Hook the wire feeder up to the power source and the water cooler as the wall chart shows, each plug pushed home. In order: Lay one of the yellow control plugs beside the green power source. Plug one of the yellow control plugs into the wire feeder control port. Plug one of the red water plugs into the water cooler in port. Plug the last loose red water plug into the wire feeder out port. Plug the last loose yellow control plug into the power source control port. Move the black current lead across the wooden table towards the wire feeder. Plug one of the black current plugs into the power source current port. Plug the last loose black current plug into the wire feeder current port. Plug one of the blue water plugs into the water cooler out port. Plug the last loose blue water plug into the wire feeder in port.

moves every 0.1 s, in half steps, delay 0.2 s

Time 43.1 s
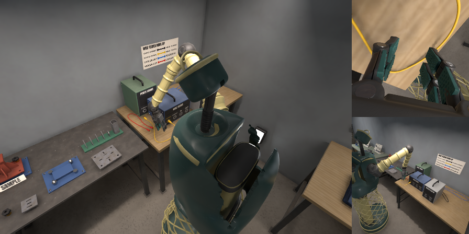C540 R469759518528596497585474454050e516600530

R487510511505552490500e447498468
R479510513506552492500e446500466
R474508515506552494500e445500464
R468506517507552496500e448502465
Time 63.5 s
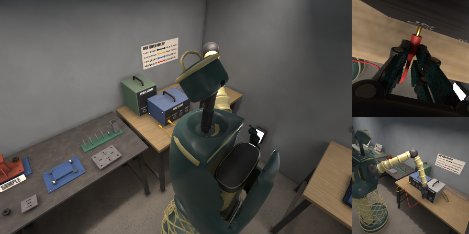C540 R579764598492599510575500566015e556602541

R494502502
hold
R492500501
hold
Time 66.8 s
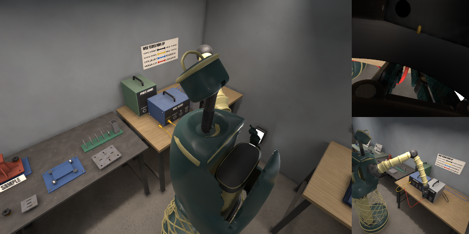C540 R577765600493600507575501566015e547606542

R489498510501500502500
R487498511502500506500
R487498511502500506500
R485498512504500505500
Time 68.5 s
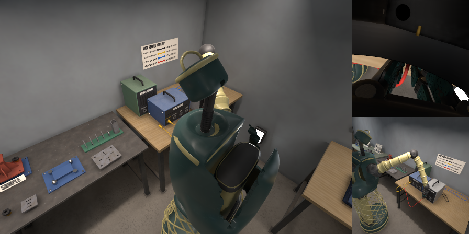C540 R576765601490599507575503566015e551605543

hold
R501486497
R503464497e495474487
R508440487500498500500e498454475
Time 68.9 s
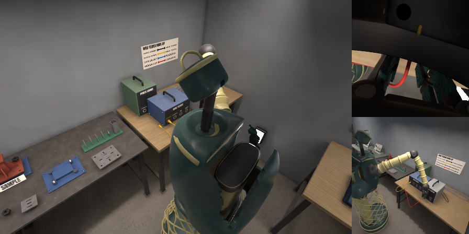C540 R576765600490599507575503566032e551605543

R521422468500494500500e504436463
R510430444500490500510e508430457
R479454421500486500500e508434455
R454476416500484500518e501446460
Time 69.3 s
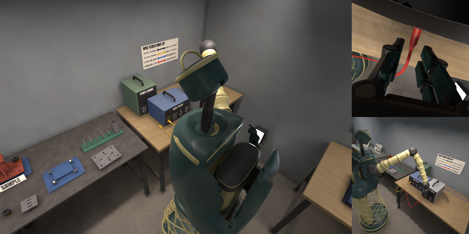C540 R579753597489599507574503567032e551595537

R449490425498486501500e498460469
R461496448498492501500e495476480
R481498477e495492491
R496500495e496500499
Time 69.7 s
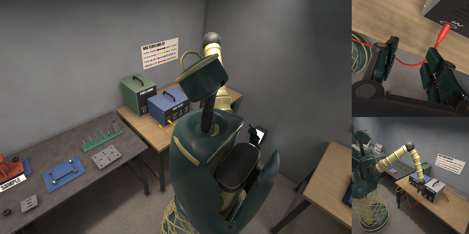C540 R573747582489599507567503574050e553583528

Re497502503
hold
R499500498500498500500
R494502496500496500500
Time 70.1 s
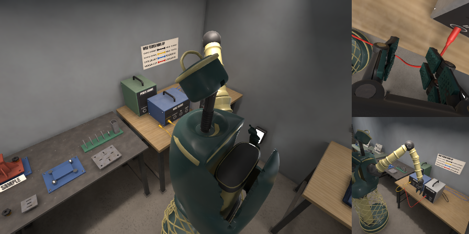C540 R570747578488599506566503575050e552581527

R487508492502494499500
R479516488503490501500
R473522484503488503500e519506506
R468526479505484502500e518508509
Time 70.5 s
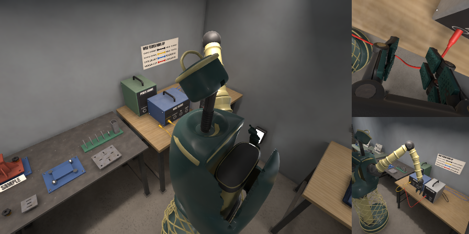C540 R569747577488599506564503577050e553582528

R457528475507480502500e524510509
R452530470507476502500e531510510
R447530463505474502500e534512512
R445528458504472501500e537514510
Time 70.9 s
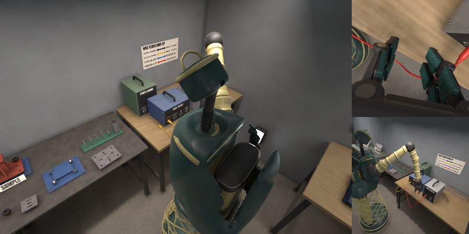C540 R561754573486599508553501585050e557583529

R443526452506470500500e540516512
R439522447504468501500e540516512
R441518444504468499500e542518511
R444514441503466497500
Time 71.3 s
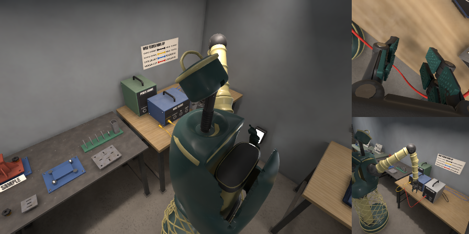C540 R549760564484598509534497594050e564587532

R446508436501466497500e537518510
R451504437499466498500e533518510
R453500438497466497500e533518510
R458494438497466497500e530516507
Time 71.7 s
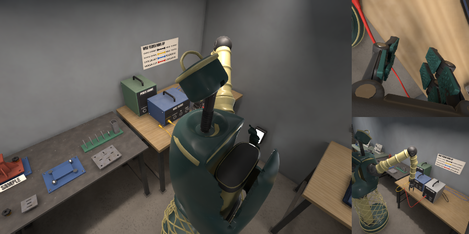C540 R536764551484599506509495599050e574591534

R465492440497468497500e525514506
R470492445497472497500e523514505
R475490453496476499500e520512504
R480490460496480499500e518510504
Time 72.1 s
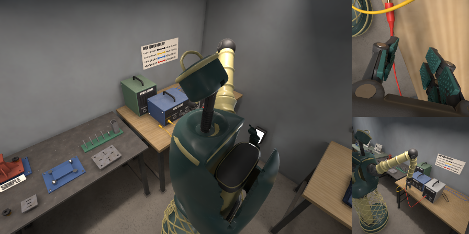C540 R527763538486599501483497598050e581595536

R485490469497482499500e514508504
R490494478497488499500e511508502
R493496486498494501500e509506501
hold
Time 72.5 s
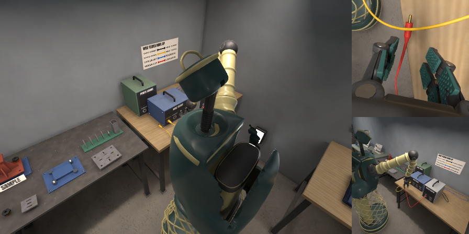C540 R523761529488599497467499594050e585597537

hold
hold
R499520498500496500485
R497542499499492503478
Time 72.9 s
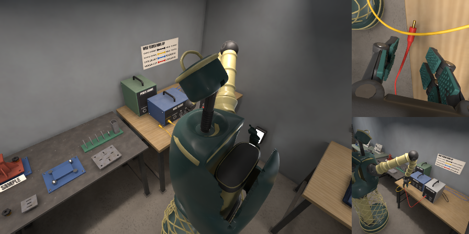C540 R522760527488599495464500593050e586598537

R497554499497492503500
R497556499499492503500e504560530
R497544497501494502500
R497528497
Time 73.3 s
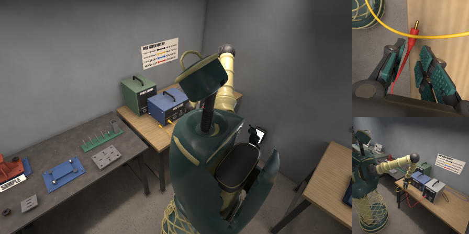C540 R521770527487599493459501591028e584605541

R495516498
R494512496
R492510496
R492508496
